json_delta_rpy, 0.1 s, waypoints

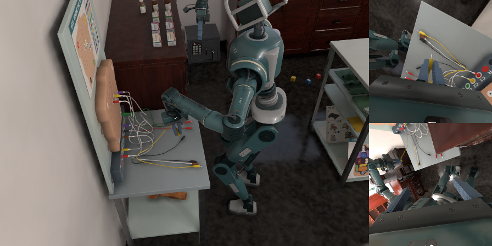R 324 -88 1178, -5 60 -80, 17 -79 -59, 110. L 320 416 963, -8 -3 -100, 86 50 -9, 11. Base. Camera -22 1460 2028, 21 -71 -68, -97 -24 -4

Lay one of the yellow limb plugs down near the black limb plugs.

{"right": {"position": {"x": -0.3, "y": 0.1, "z": 0.1}, "rotation": {"roll": -0.5, "pitch": 0.0, "yaw": 0.2}}, "left": {"position": {"x": 33.2, "y": -17.3, "z": 52.8}, "rotation": {"roll": 7.9, "pitch": -10.6, "yaw": -29.2}, "grip": 0.00}, "base": {"forward": 0.4, "left": 0.3, "turn_left": 0.0}}
